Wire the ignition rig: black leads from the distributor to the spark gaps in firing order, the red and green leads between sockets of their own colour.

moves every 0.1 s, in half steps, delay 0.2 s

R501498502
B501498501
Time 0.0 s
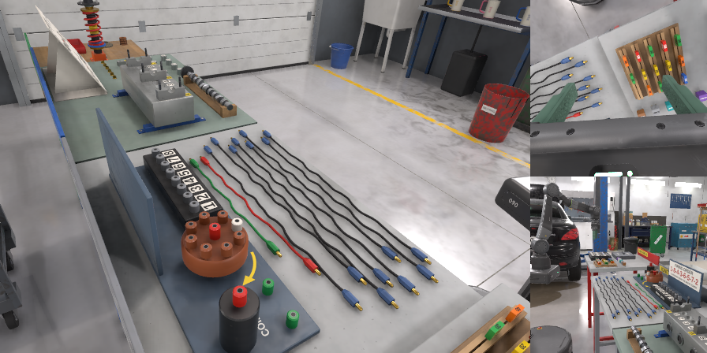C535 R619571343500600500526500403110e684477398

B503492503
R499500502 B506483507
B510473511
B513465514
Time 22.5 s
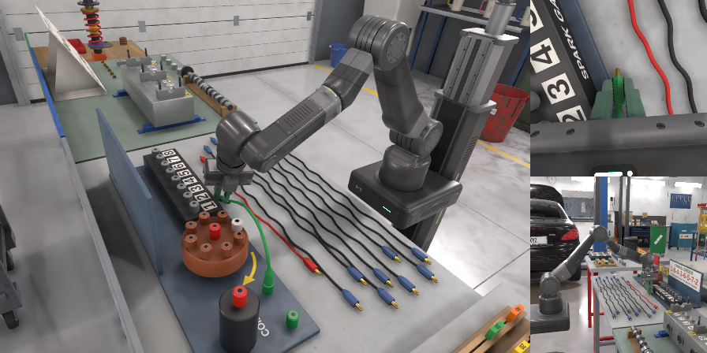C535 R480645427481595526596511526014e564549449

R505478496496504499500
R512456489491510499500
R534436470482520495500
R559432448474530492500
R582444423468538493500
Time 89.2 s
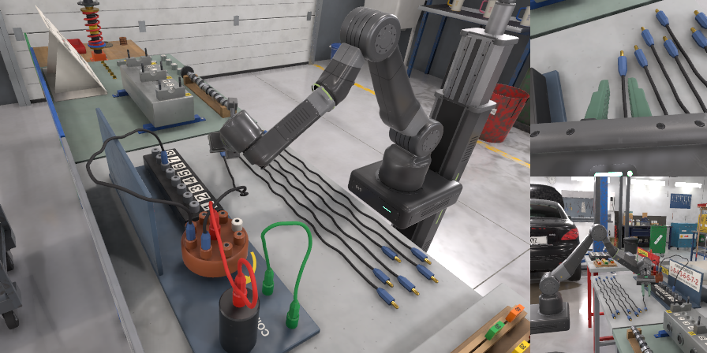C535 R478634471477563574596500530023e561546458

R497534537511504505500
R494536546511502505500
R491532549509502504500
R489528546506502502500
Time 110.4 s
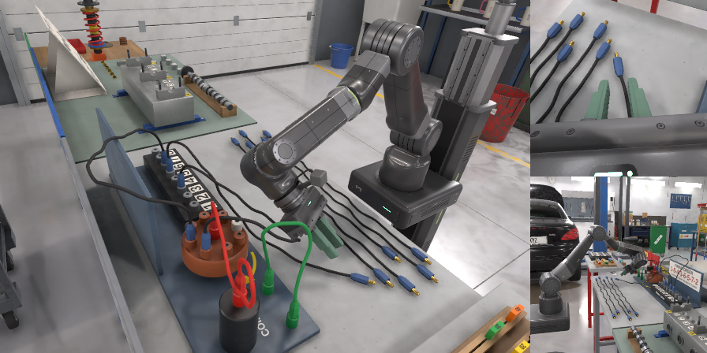C535 R545635374569564467457500410023e570549442

R547536483500490500500
R546534485500492500500
R537530488
R523520494
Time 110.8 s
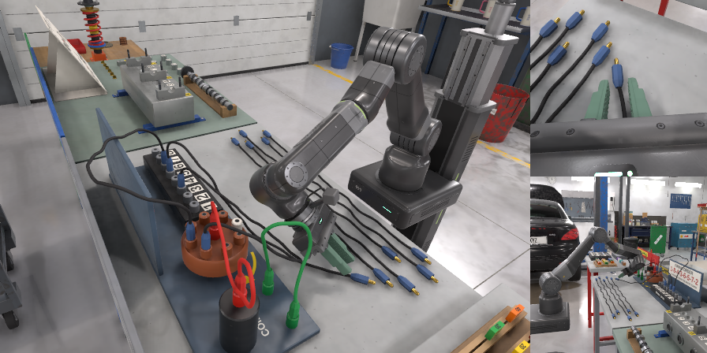C535 R553642370572564471463500407023e571552437

R516510498
R508504498
hold
hold
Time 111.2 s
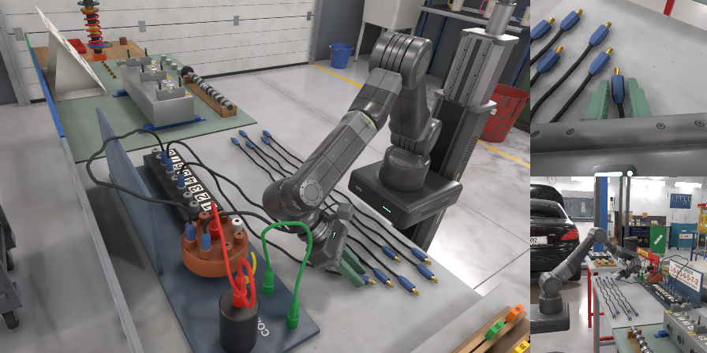C535 R559647368572564473465500406023e573553434

R501498503500500500477
hold
hold
hold
hold
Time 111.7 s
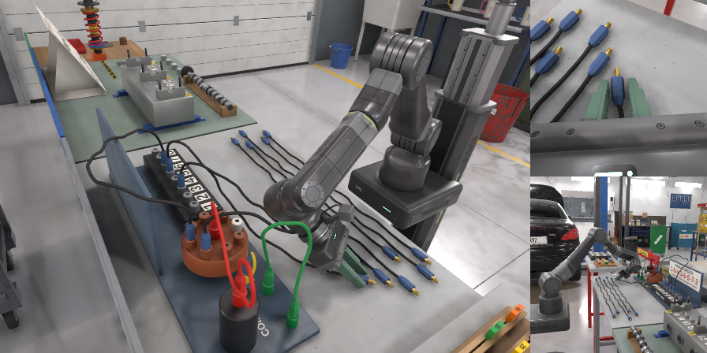C535 R559647368572564473465500406015e573553434

hold
hold
hold
R501498503
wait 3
R496482507501496506500
R489460509504490512500
R482434517507482526500
R477414521509474537500
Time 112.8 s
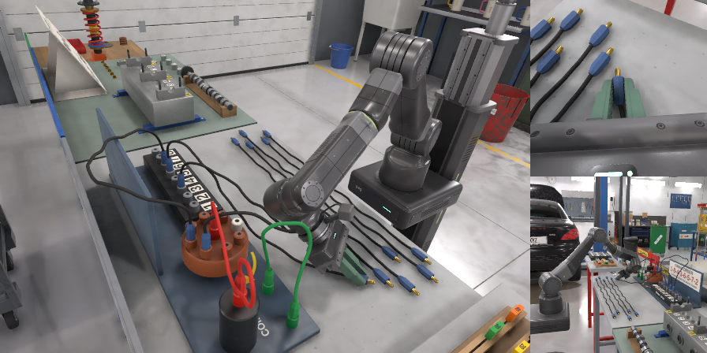C535 R559646368572565474466500406014e574552434

R468400522510468547500
R463398523509464552500
R455398525505462554500
R445400526501462556500
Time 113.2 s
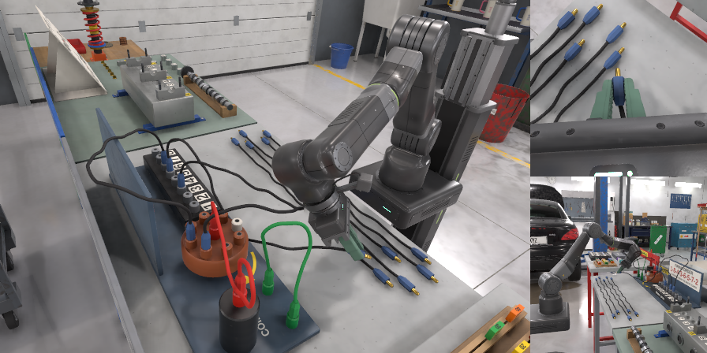C535 R553629372556582490483499401014e582544438

R431406524497464555500
R420414524494464556500
R408424523490462556500
R399430522486462553500
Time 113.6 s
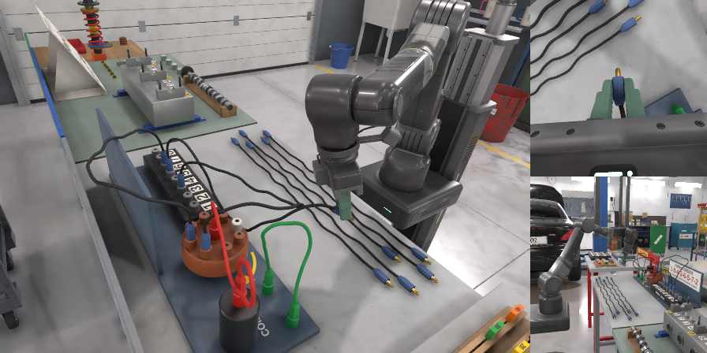C535 R542608377520598501511499401014e592536444

R392438522482464553500
R387448522477464552500
R384454519474462550500
R382460515474464547500
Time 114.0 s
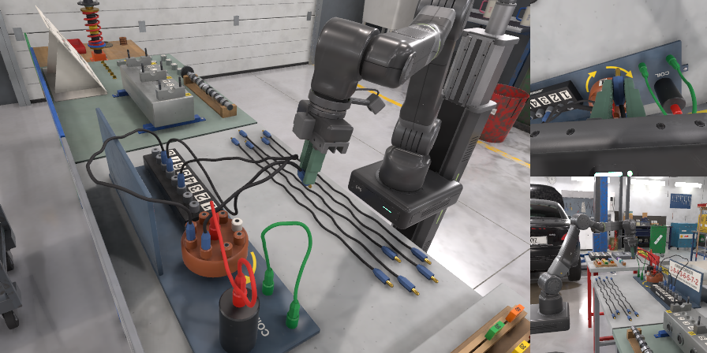C535 R521593381482598492538499407014e595531452

R380472512472468542500
R380490507475474534500
R388520498483484522500
R402552485491492511500
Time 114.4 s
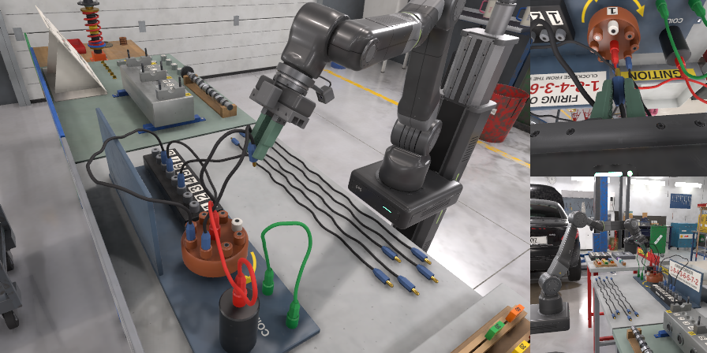C535 R496585384457584467561500421014e593528460

R426584475495496504500
R447602472
R471596478
R484580487
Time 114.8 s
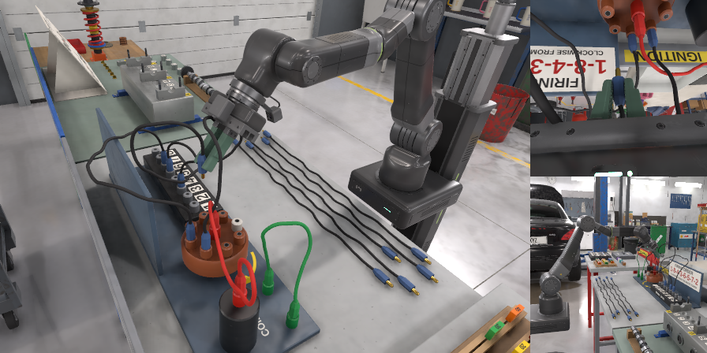C535 R475595381452576456567500426014e581535455

R493552496
R498530499
R502514501
hold
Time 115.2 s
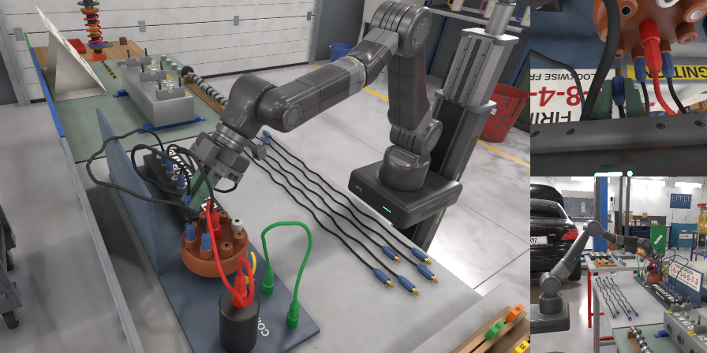C535 R470612377452576456567500426014e574541450

hold
hold
hold
R503502502499500502500
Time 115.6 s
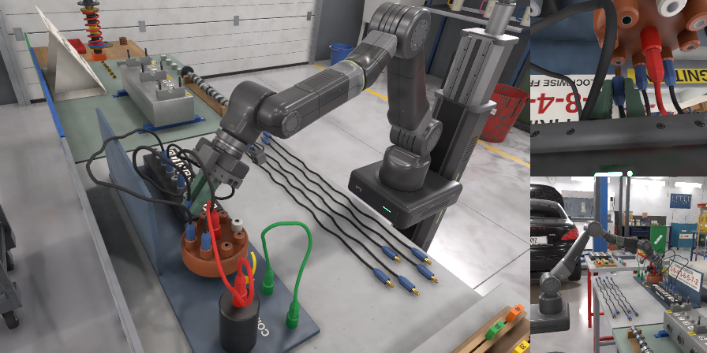C535 R470614377452576456567500426014e574542450

R504506501
R504508501501500503500
R502512501
R502514501
R502516501
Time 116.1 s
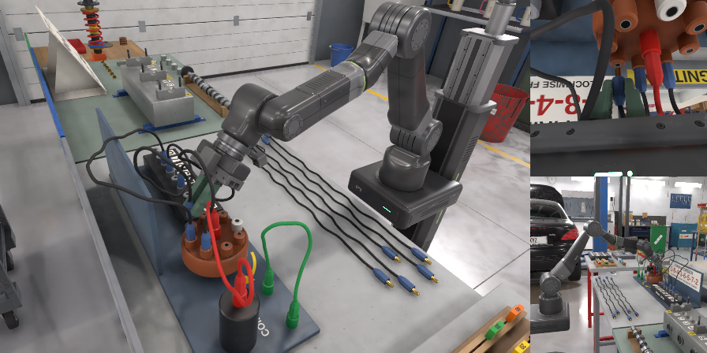C535 R471615377451575456567501426014e574541449

R502518501
R501526503501500498500
R501534503503500495500
R502538501
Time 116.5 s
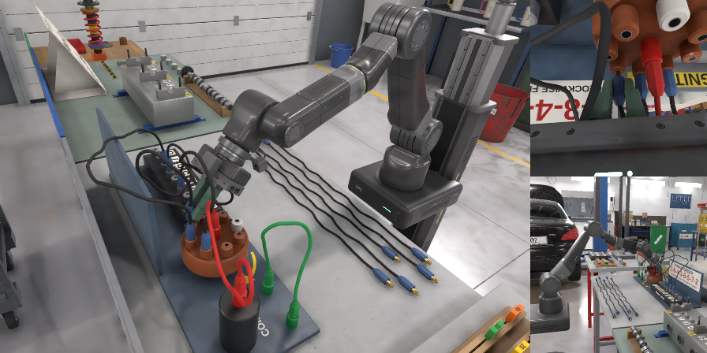C535 R471618377450574455567501426014e574542449

R502544501504500493500
R502550501
R500550500508500491500
R500548500508500491500
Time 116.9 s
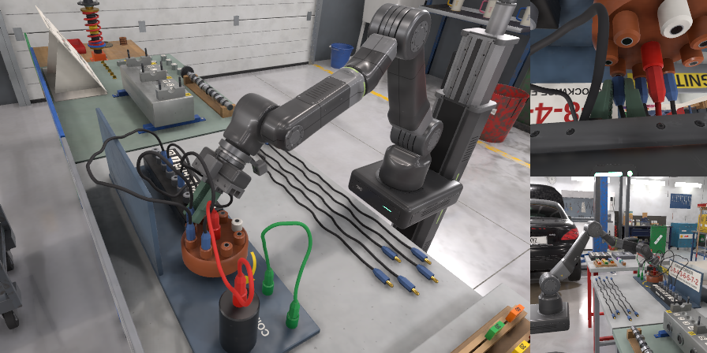C535 R471619377449573455567501426014e573542448

R502534501
R502518501504500493500
R501506503503500495500
R502496504501500498500
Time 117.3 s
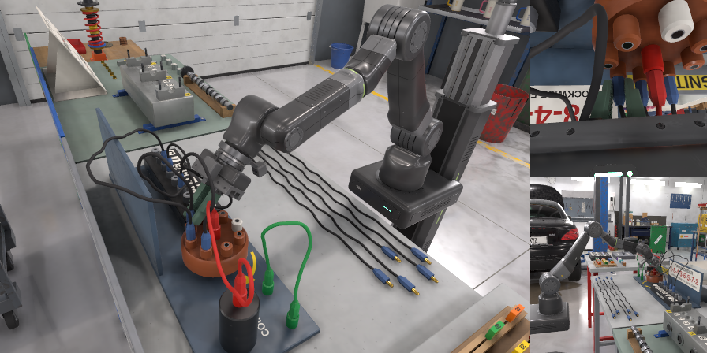C535 R471620377450574455567501426014e573543448

R502492504
hold
hold
R503496502
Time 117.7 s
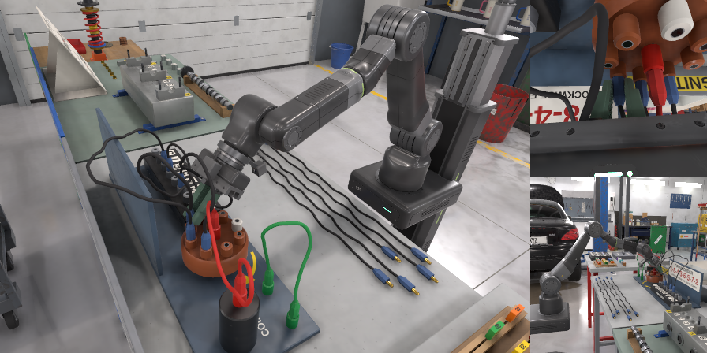C535 R471620377451575456567501426014e573543449

hold
hold
hold
R502496504500500500510
R502496504500500500509
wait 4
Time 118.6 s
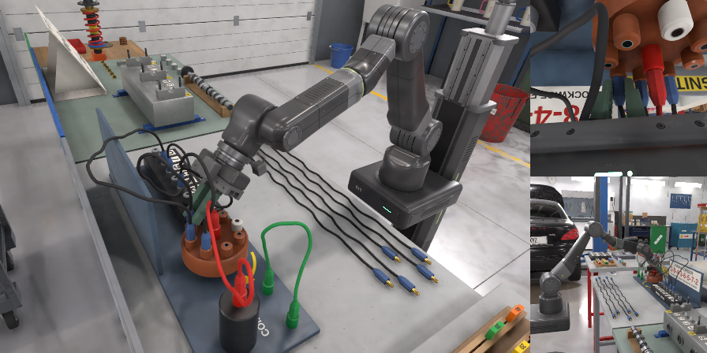C535 R471620377450575456567501426020e573543449

R503496502
R511484509
R523468520502504497500
R539452535506512492500
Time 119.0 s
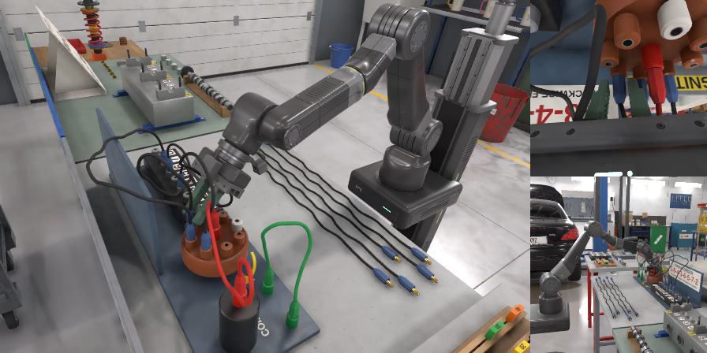C535 R471619377450575456567501426023e574542449

R556448546511522483500
R568456552518534473500
R577474554520542466500
R584490551521548461500
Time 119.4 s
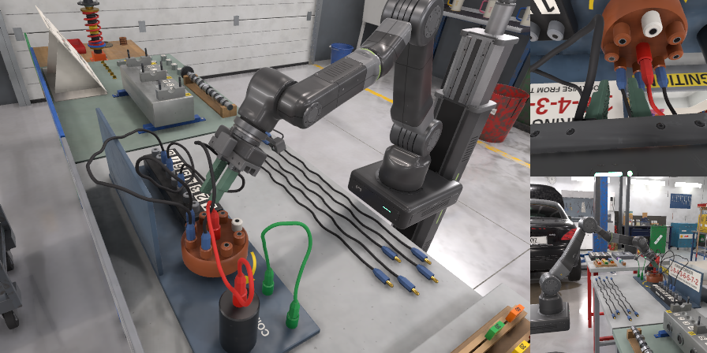C535 R480609385453581466558500419023e581536454

R589500547519550457500
R592508542514550454500
R594514536509550453500
R595520527506550451500
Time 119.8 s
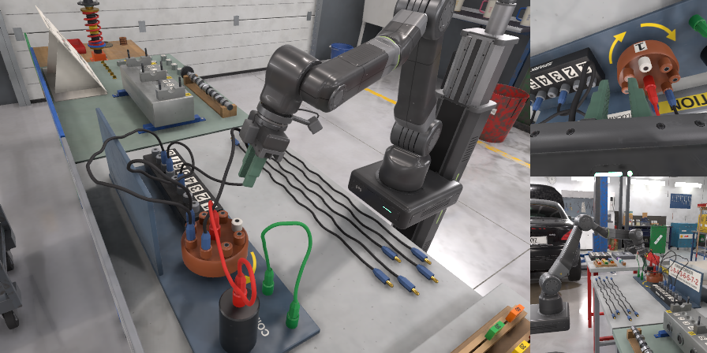C535 R498608395471595492527500404023e587532455

R596524518501550451500
R595526508498550453500
R597528499493550452500
R595534491488550453500
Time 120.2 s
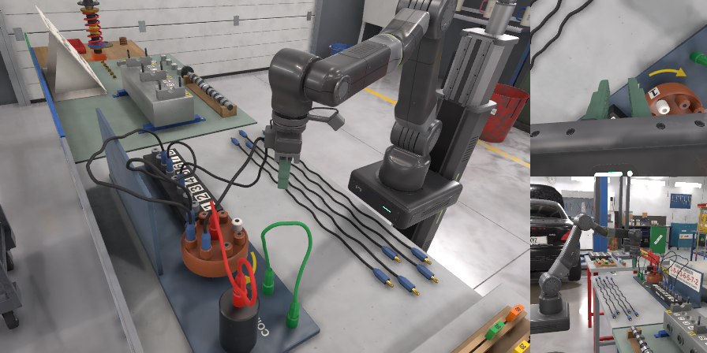C535 R518612400504600499490499400023e588532455

R590536483482550455500
R588536476478550457500
R584534471475550457500
R580536469473550461500
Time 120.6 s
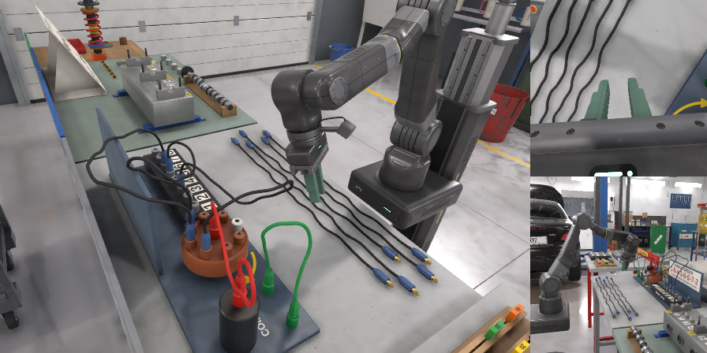C535 R537619397532593483455499411023e589530458

R576538464470548466500
R568538459469544470500
R555538460473538475500
R538532465479526484500
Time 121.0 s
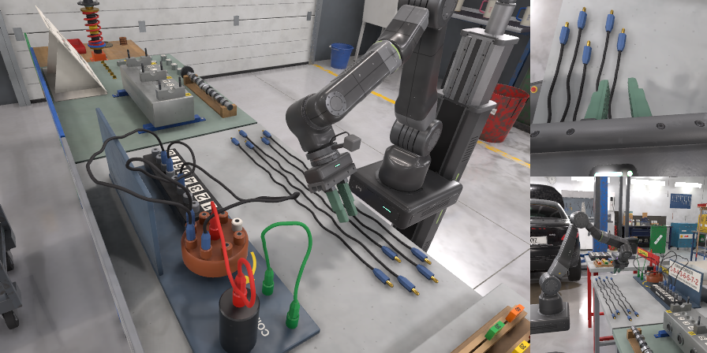C535 R554627390544576452427499432023e591528462

R523522477488516492500
R509510489495508497500
hold
hold
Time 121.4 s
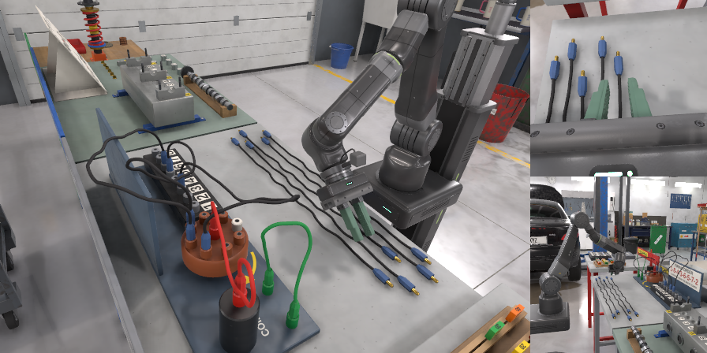C535 R561633384541565436416500446023e590528462

R502498501
hold
R503500499
R508510491
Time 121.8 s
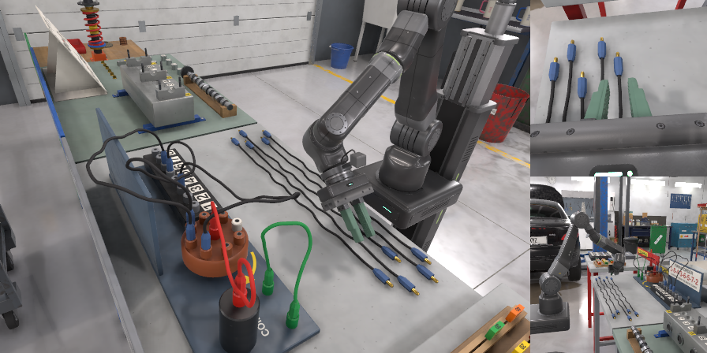C535 R561633383541565436416500446023e590528461

R516520479
R527536463
R532546452
R531546453498500499500
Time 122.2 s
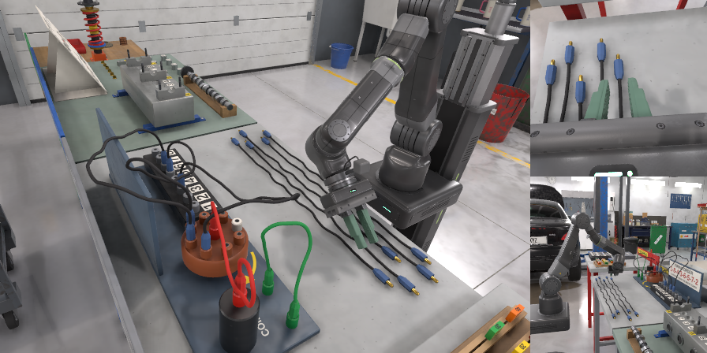C535 R563637380541565436416500446023e590529459

R526536464
R518524476
R512512486
R505504496
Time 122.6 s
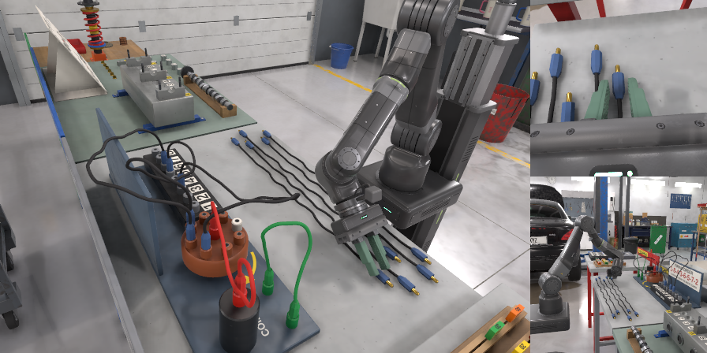C535 R569646371542564435416500446023e588534450

hold
hold
R502498501500500500477
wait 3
R501500503
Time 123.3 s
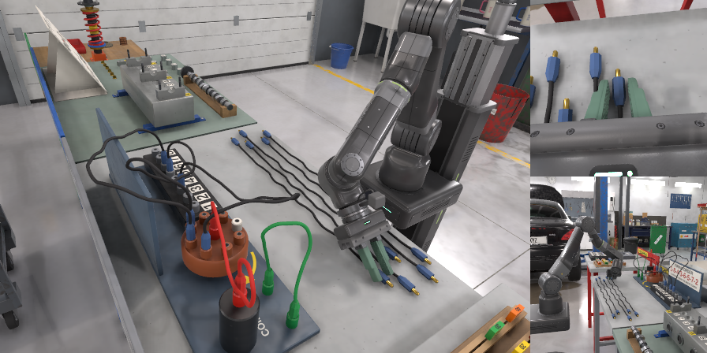C535 R570647369542564435416500446023e588535448

hold
hold
hold
R499482504504494505500
R501460506509486508500
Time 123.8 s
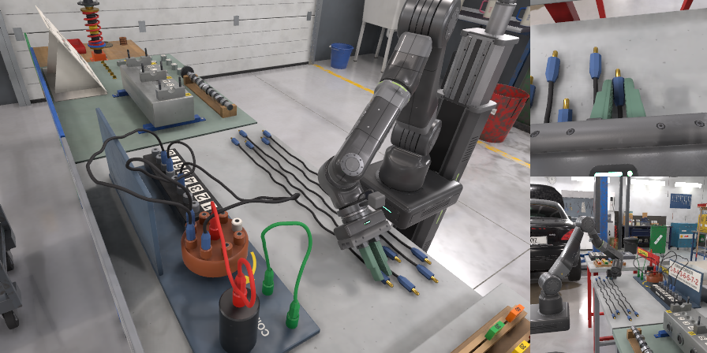C535 R570647369542564435416500446014e588535448

R502432508519474515500
R499416512526462522500
R488408518529454529500
R470412523530450534500
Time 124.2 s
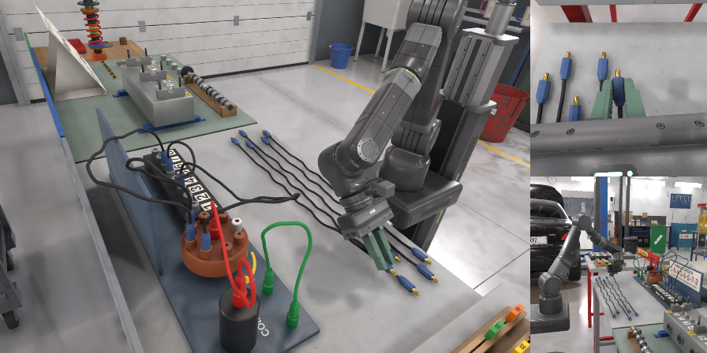C535 R570637371544573448424499435014e592532451

R449420531527448539500
R430432537524448540500
R413448541518448541500
R403460541515448543500
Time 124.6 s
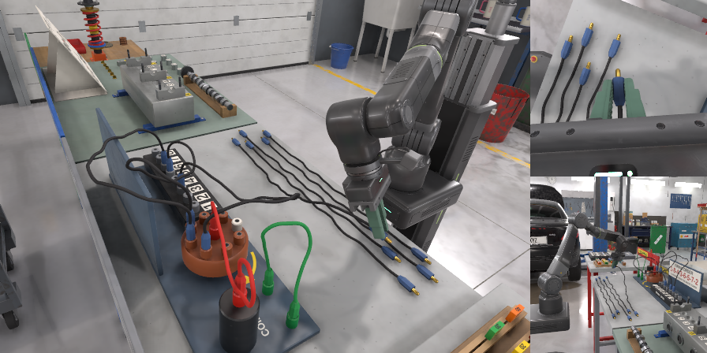C535 R562619376536591480453499412014e598530452

R396468541511448545500
R393472539507448548500
R391478531502446547500
R389480520498446547500
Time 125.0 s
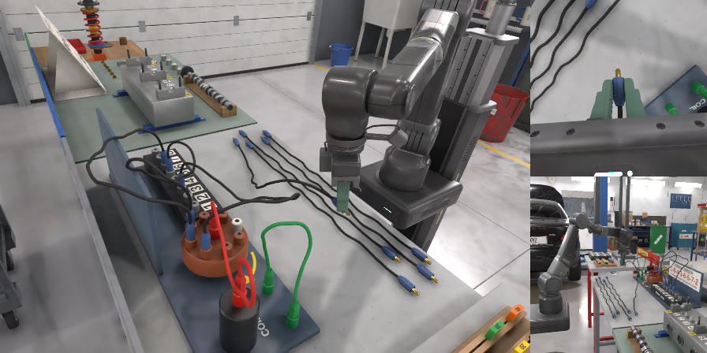C535 R541611384509600498490499401014e597530451

R387484504492448548500
R388488488488448547500
R395492467485446545500
R401498447481446543500
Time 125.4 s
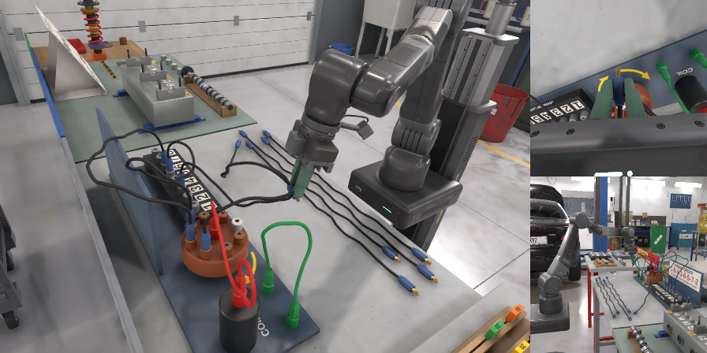C535 R518607386477597492528499404014e596530454

R414504431476450539500
R424508426474454536500
R440518434477462528500
R454526450483474518500
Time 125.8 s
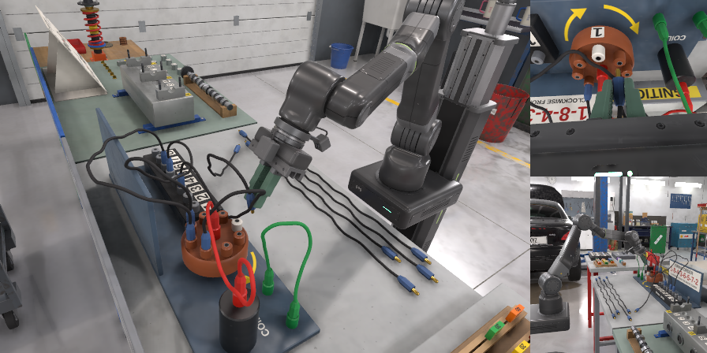C535 R498607374458584467562500421014e591532452

R472526470491486511500
R487522487
hold
hold
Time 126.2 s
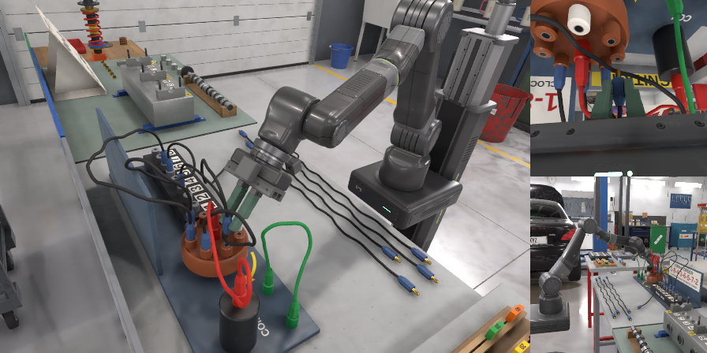C535 R489612364455575452574501432014e584537448

hold
hold
R502506501
R503514502501500498500
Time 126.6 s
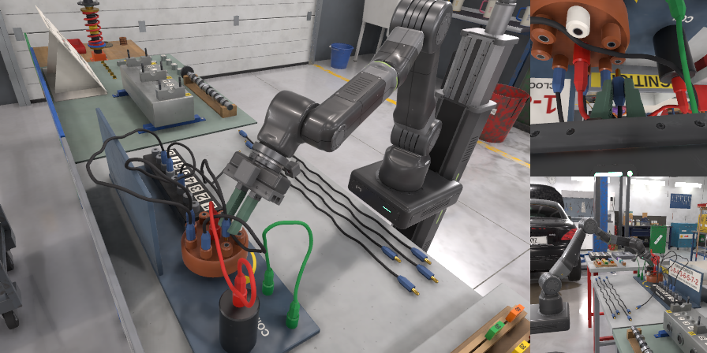C535 R489613364455575452574501432014e584538447

R503516502
R502512501
R502512501
R501514503
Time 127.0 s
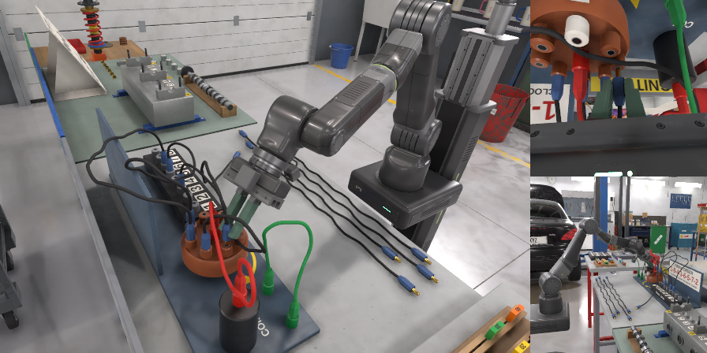C535 R489616364455576452574501432014e583538447

R501520503
R501528503502500497500
R502536501
R502540501505500496500
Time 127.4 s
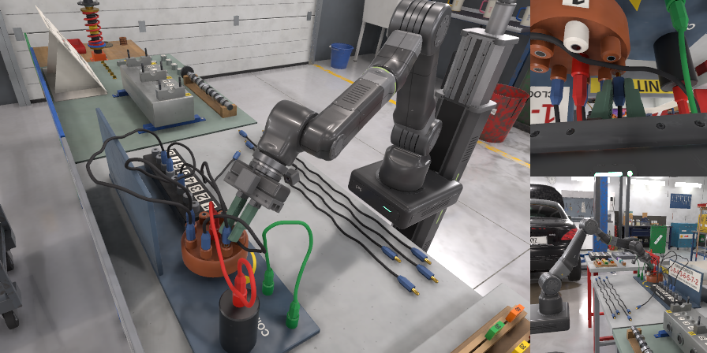C535 R489618364455575451574501432014e583539446

R502548501506500494500
R500552500
R500552500508500491500
R502544501
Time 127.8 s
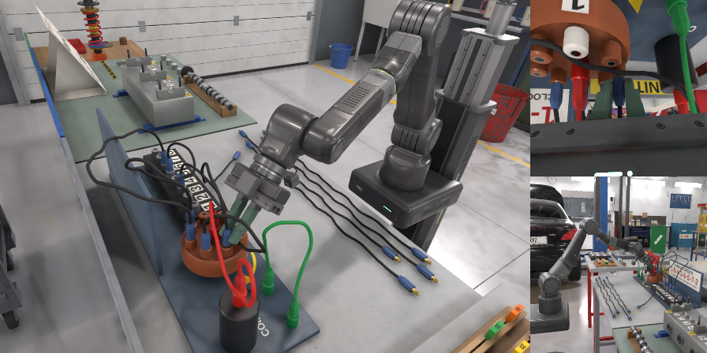C535 R489620364454574451574501432014e582539446

R502532501507502493500
R502520501506502494500
R502508501503500495500
R502498501502500497500
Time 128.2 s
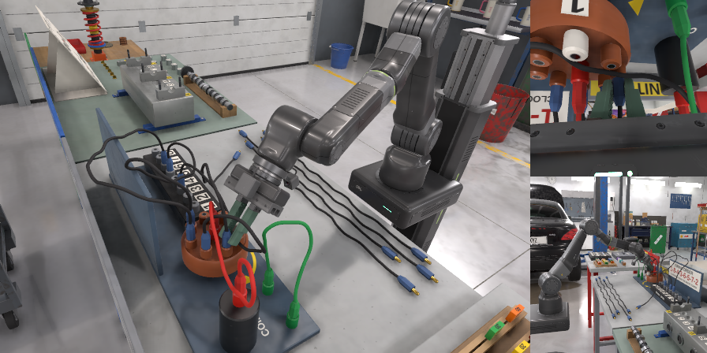C535 R489620364454575451573501432014e582540445

R502496501501500498500
hold
hold
hold
R503496502500500500510
